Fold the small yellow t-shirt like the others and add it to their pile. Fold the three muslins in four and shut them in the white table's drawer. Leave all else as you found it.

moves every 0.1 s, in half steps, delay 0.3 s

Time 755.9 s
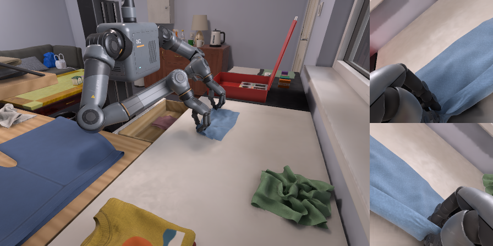C528 R522603435497600501591504460000t516542621i524556624m506557624r487556621e423580406 L547604490497600501409496540000t516458622i524444625m506444624r487445621e525557591

R497498502t500494500i500505500m500505500r500505500 L497498502501500502500t500506500i501495500m500495500r499494500
R497498502t500499500i500501500m500502500r500502500 Lt500502500i500498500m500498500r500497500
R497500502t500496500i500504500m500504500r500504500 L497500502t500504500i500495500m500495500r500494500
R497500502t500498500m500502500 L494500501t500502500i500498500m500498500r500498500
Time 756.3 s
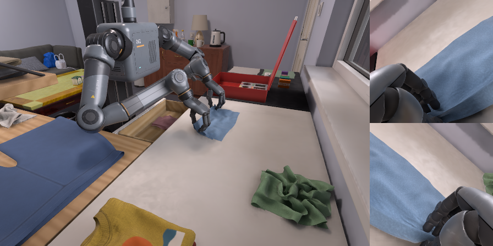C528 R521603435496600501591505459015t517531624i525562625m506562625r486562621e423580406 L546604490496600502409496540013t517468624i525439625m506439624r486439621e525557591

R497498502501500502500t500495500i500505500m500505500r500505500 Lt500505500i500495500m500495500r500495500
R494498501t500498500i500502500m500502500r500502500 L496498500t500502500i500498500m500498500r500499500
R492498502t500497500i500503500m500503500r500503500 L495498503501500502500t500504500i500496500m500496500r500497500
R490496503501500502500m500502500 L491496505502500503500t500502500i500498500m500498500e504490502
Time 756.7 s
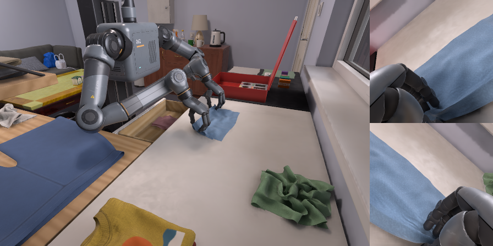C528 R520603436495600501591505459022t517527624i525566625m506566624r486567621e422580406 L545604491496600502409495540021t517472624i525435625m506434624r486434621e525557591

R491494505502500503500t500498500i500502500m500502500r500502500 L490494503t500503500i500498500m500498500r500497500
R490494503t500498500i500502500m500502500r500502500 L492494502499500503500i500498500m500498500
R490496503502500503500t500498500 L491496505500500504500t500502500r500498500
R490492503t500498500i500502500m500502500r500502500 L491492505t500502500i500498500m500498500r500498500
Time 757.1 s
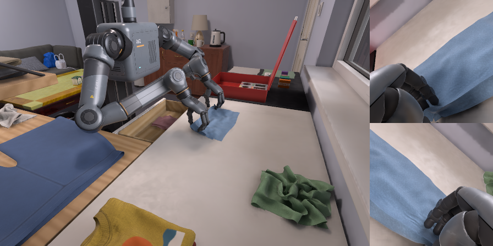C528 R518602436494600502591507460028t517525624i526569625m506569624r485569621e422580406 L543603491494600503409494540028t517475624i526431625m506431624r485431621e525556592

R495480503501496502500t500498500 L494482501501504502500
R498470501500490500500t500498500i500502500m500502500r500502500 L498472501501510502500t500502500i500498500m500498500r500498500
R500466500500488500500t500498500 L500466500500512500500
R500466500500490500500 L500468500500510500500
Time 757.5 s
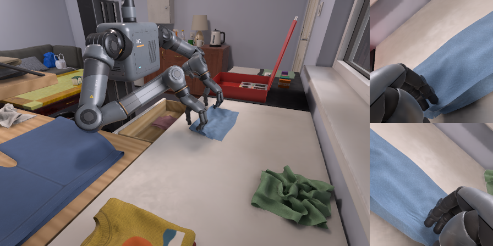C528 R517599437492600503592509461032t517523624i526571625m506571624r485572621e422580406 L541600492492600503409492541032t517477624i526429625m506429624r485428621e525555592

R500478500 L500480500500506500500
R500492500500498500500
hold
hold
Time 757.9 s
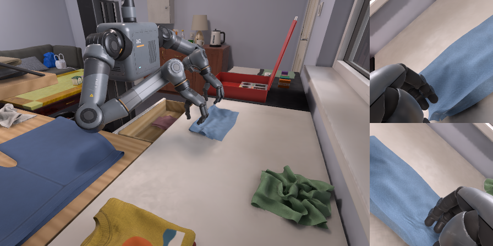C528 R517593437492600503594508467035t516521624i526572625m506573625r485573621e424579404 L542594492492600504412491548035t517479624i526428625m506427624r485427621e526551594

R519496493500502504500 L517496485504498502500
R537494485501506506500 L536492471505496504500
R547494481502508508500 L546492463504496507500
R545492482502508508500 L544492464504496507500
R544490483503506505500e552492497 L540490466504496507500
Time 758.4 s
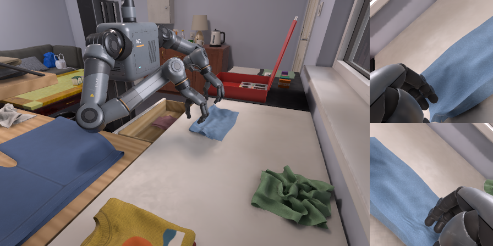C528 R519592436490599503594510466035t516521624i526572625m506573625r485573621e429579404 L544593490491599505412490547035t517479624i526428625m506427624r485427621e529551589

R544494483503506505500e547490497 L540492466504496507500e524490458
R543506479502510508500 L544504469504496507500
R544520476502512508500 L546520472502496508500
R544528476504512507500 L545528473502496508500
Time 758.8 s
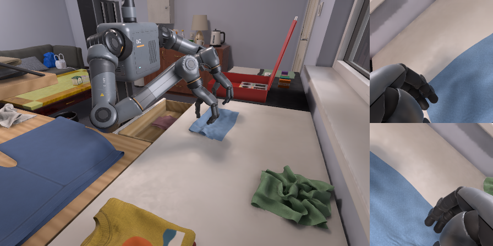C528 R529591432485599506591516462035t516521624i526572625m506573625r485573621e440578404 L553592482485599508412483543035t517479624i526428625m506427624r485427621e534551579

R539528479504510507500 L541526475501496506500
R523526484 L526526485
R507524496 L509524495500498500500
R498524501 L500522500
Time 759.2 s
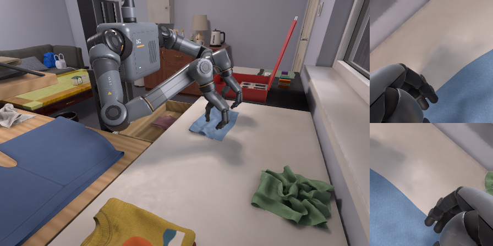C528 R538595427479597511586524455035t516521624i526572625m506573625r485573621e448577406 L563596476479597510411476540035t517479624i526427625m506427624r485427621e536551570

R498522501 L498522501
R500514500 L498514501
hold
L500500500
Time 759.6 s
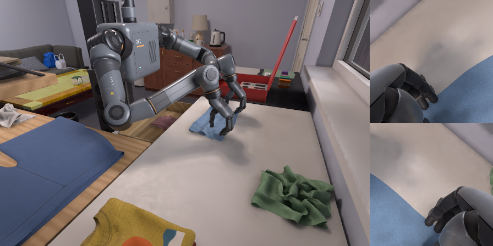C528 R540600426478597511585524454035t516521624i526572625m506573625r485573621e447578407 L565601475478597510411476539035t517479624i526427625m506427624r485427621e536553569

hold
hold
hold
R498502501 L498502501
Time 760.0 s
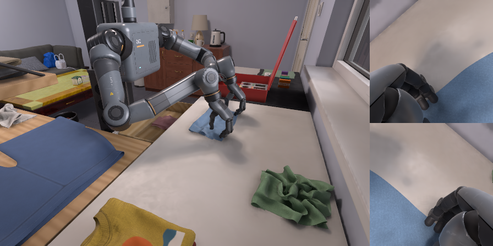C528 R540602426479597511585524454035t516521624i526572625m506573625r485573621e447578407 L565602475478597510411476539035t517479624i526427625m506427624r485427621e536554569

hold
R500502500 L498502501
R500502500 L500502500
R500504500 L500504500
hold
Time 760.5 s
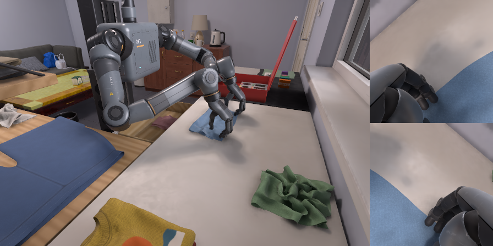C528 R540602426479597511585524454035t516521624i526572625m506573625r485573621e447578407 L565603475478597510411476539035t517479624i526427625m506427624r485427621e536554570

R498504501
Ri500501500 L500504500
R498502501
R497502502 L497502502
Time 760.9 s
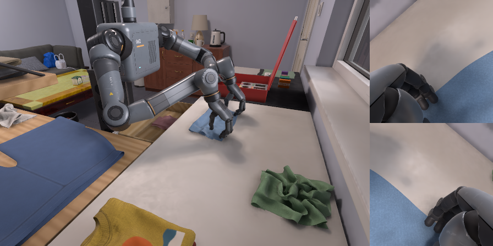C528 R540602426479597511585524454035t516521624i526572625m506573625r485573621e446578407 L565603475478597510411476539035t517479624i526428625m506427624r485427621e535554570

R492502502 L495502503i500499500
R490502503i500501500 L495502503
R490500503 L495502503i500498500
R493500504 L495502503
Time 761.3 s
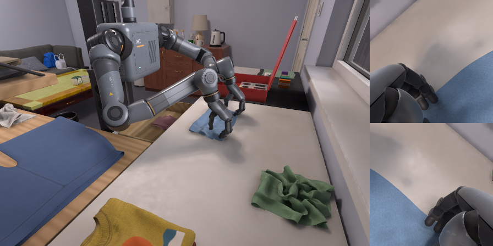C528 R539602426479597511585524454035t516521624i526572625m506573625r485573621e446578407 L564603475478597510411476539035t517479624i526428624m506427624r485427621e535554570

R493500504 L495502503i500499501
R491500505 L495500503
R490500503 L495502503
R492502502 L495502503
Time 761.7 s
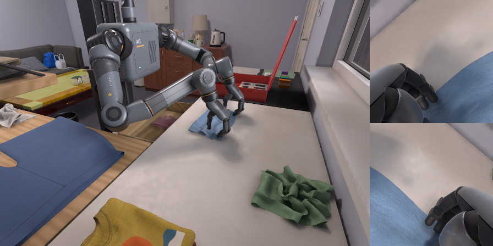C528 R538602427479597511585524454035t516521624i526573625m506573625r485573621e444579407 L563603475478597510411476539035t517479624i526427624m506427624r485427621e535554571

R493502504 L493502504
R491502505 L493502504
R491500505i500499500 L495502503
hold
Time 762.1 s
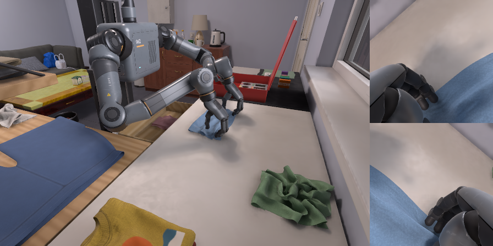C528 R536602428479597511585524454035t516521624i526573624m506573625r485573621e443579407 L562603476478597510411476539035t517479624i526427625m506427624r485427621e535554571

Li500501499
Ri500500501
hold
hold
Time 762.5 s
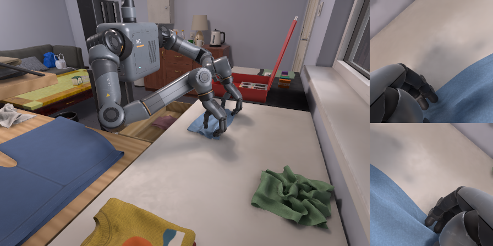C528 R535602429479597511585524454035t516521624i526572624m506573625r485573621e442579407 L562603476478597510411476539035t517479624i526427625m506427624r485427621e535555572

R499484498498494497500i500501500m500501500 L496482505498508497500t500501500i500499500
R500468496498486492500t500499500i500502500r500501500 L493464511496516493500i500498501m500499500r500499500
R499458494498482492500 L491458517495518491500
R497460495498480492500t500498500m500501500r500501500 L490460518496520493500t500502500i500499500m500499500r500499500
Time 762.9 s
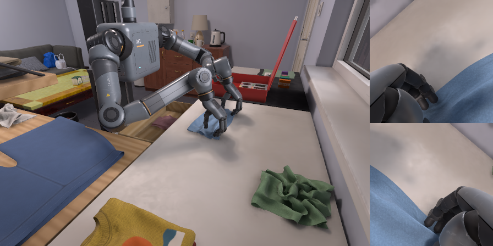C528 R535601428479597510586523455035t516521624i526572625m506573625r485573621e442579406 L561602477479597510412477541035t517479624i526428624m506427624r485427621e535554573

R502474496498474492500i500501499r500501500 L489474513496524493500m500499500r500499500
R505490497499468494500m500501500r500501500 L487488510495530496500i500499500m500499500r500499500
R506496499501466495500m500501500r500501500 L485494509496534498500m500499500r500499500
R504496500501466495500t500499500i500502500m500502500r500502500 L483496510496534498500t500501500m500499500r500498500
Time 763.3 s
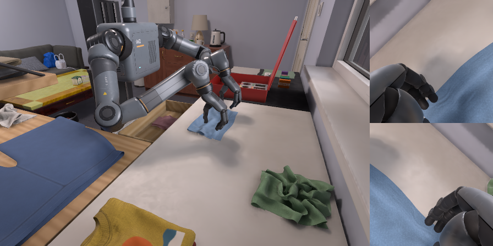C528 R535593427484599505594517470038t516519624i526574625m506574625r485574621e440576403 L559594480486599509419484556038t516481624i526426625m506426625r485426621e534551580

R504496500501466495500m500501500 L483496510495532499500i500499500m500499500
R503496498501464495500t500498500m500501500 L484496512495532499500t500502500i500499500m500498500
R503496498501464495500 L484494512496534498500m500499500
R506496499501466495500i500501500m500501500r500501500 L485494509495534496500i500499500m500499500r500499500
